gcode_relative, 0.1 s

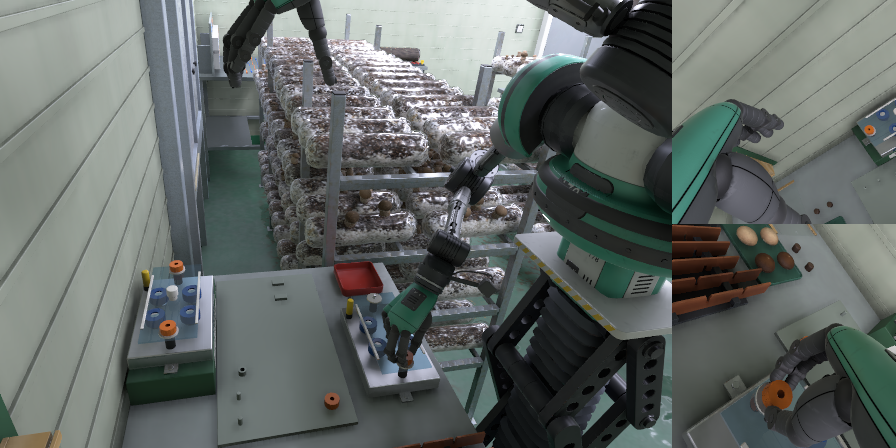R 291 -59 86, -1 2 -100, 87 49 0, 20, tips 14 29 124, 24 63 125, 6 64 125, -10 41 57, -22 42 52. L 533 -51 606, 0 0 -100, -100 0 0, 96, tips 15 12 123, 21 -106 124, 4 -106 125, -13 -107 122, -28 -104 102. Base. Camera 603 526 720, -22 -85 -48, -97 22 6

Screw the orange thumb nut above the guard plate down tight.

T1 G91 G1 X0.2 Y-0.2 Z-0.8 A-0.2 B0.1 C-11.9 S5.3
T1 M100 (thumb) 1.0 -1.0 0.5
T1 M100 (little) -0.6 0.6 -1.4
